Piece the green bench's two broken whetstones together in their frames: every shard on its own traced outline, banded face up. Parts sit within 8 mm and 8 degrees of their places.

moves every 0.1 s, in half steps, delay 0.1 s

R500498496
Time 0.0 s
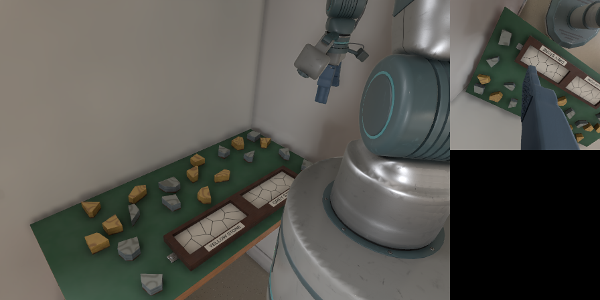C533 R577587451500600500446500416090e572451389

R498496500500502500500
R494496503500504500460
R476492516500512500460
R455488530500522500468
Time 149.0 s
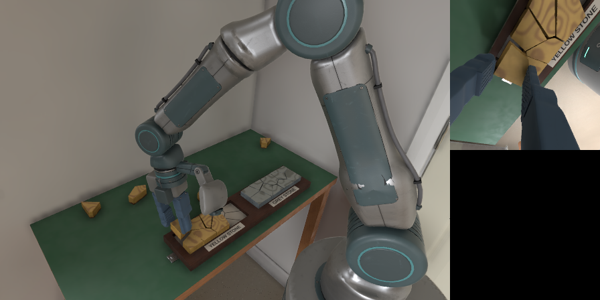C533 R486644380519597488584477451041e538516363

R500506500
R502516500
R506518503
R508514503
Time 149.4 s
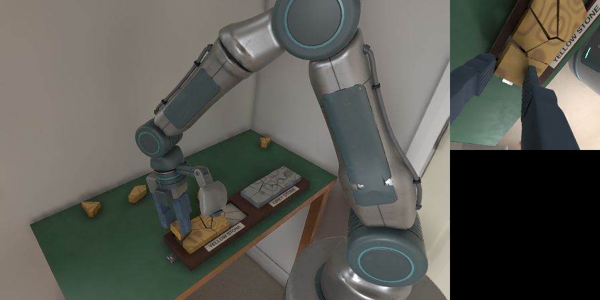C533 R486646380519597488584477451041e536517363

R506512503
R502512500
R502514500
R502512498
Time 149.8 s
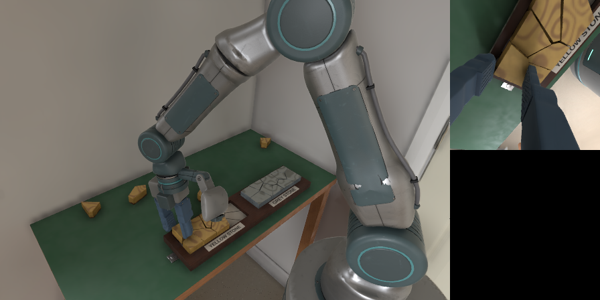C533 R487650381519597488584477451041e535518364

hold
hold
hold
R502500500498500500510
R502500500500500500505
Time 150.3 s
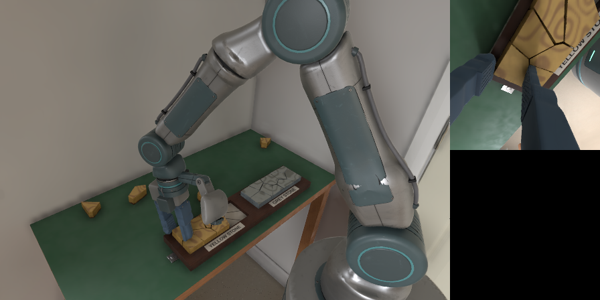C533 R487651381519597488584477451041e534518365

hold
hold
hold
hold
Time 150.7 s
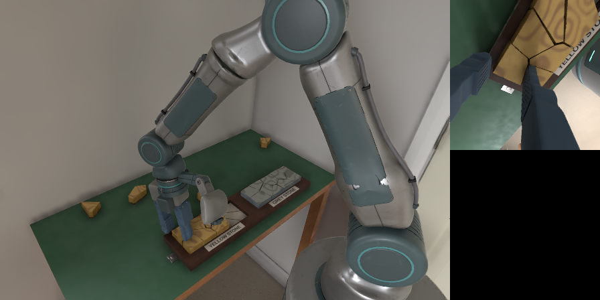C533 R487651381519597488584477451046e534518365

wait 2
R502490498
R502478498
R498466500500502502500
R490464503500506502504
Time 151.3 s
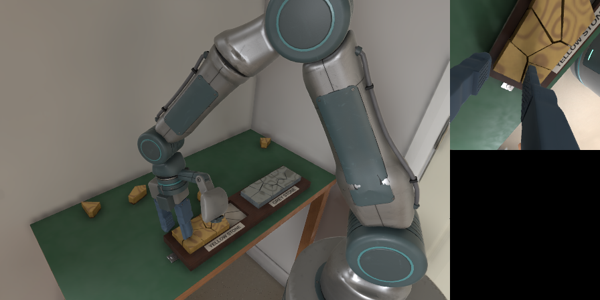C533 R487648381519597488584478451046e536517364

R465472511502516502500
R436484518504526504500
R405494525505538507500
R384498531507548509500
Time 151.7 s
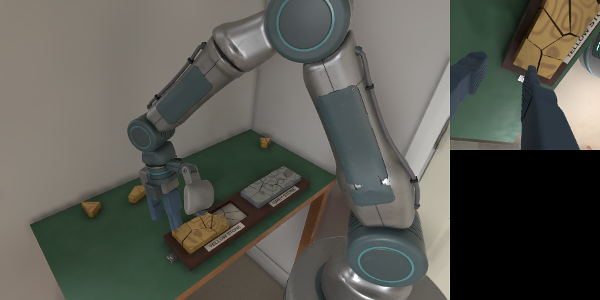C533 R475644384514598487575481437050e533519365

R374500534509552509500
R372500536509554509500
R372502536509554509500
R372506536511554509500
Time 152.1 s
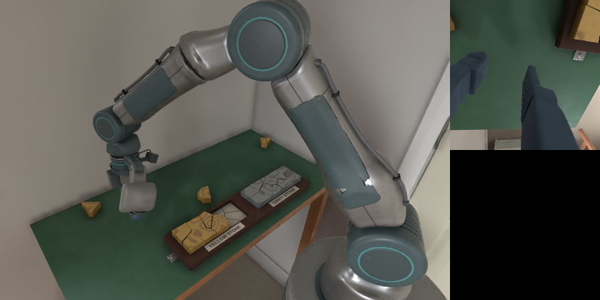C533 R448644391505599489547488412050e520529369

R372514536513554507500
R376520536514552505500
R390522532512546505500
R411520526510536505500
